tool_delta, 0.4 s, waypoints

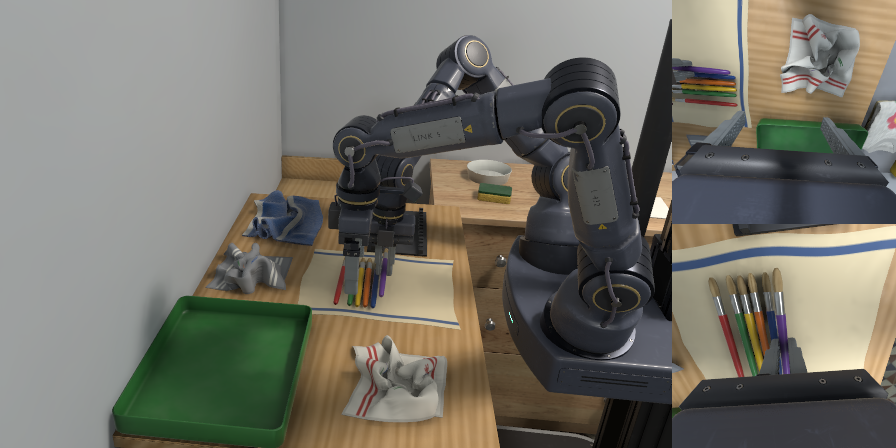R 116 663 1097, 0 100 0, 99 0 -13, 12. L 44 533 882, 0 100 0, -12 0 -99, 110. Base. Camera 706, 1 46 89, 100 -2 0

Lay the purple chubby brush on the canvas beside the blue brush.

R500500517500500500497 L500500500500500500500 B500500500
